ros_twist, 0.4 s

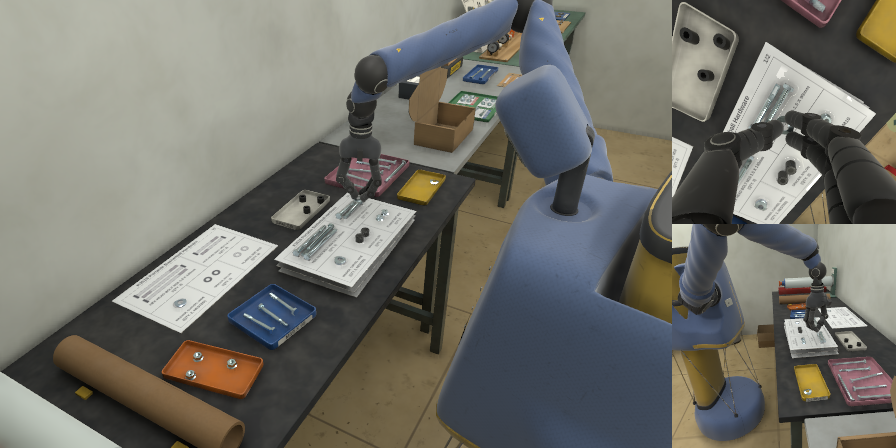R 661 -232 110, 3 1 -100, -80 -60 -3, 1, tips 0 -12 176, 15 10 178, -15 13 178. Base. Camera -156 815 881, 55 -63 -55, -77 -64 -2

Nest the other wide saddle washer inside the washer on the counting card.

twist: {linear: {x: 0.045, y: 0.233, z: 0.000}, angular: {x: 0.00, y: 0.00, z: 0.20}}
gripper: {position: 0.000}
thumb: {thumb_x: 0.000, thumb_y: 0.000, thumb_z: 0.000}
index: {index_x: 0.000, index_y: 0.000, index_z: 0.000}
middle: {middle_x: 0.000, middle_y: 0.000, middle_z: 0.000}
cmd_vel: {linear: {x: 0.000, y: 0.000}, angular: {z: 0.000}}
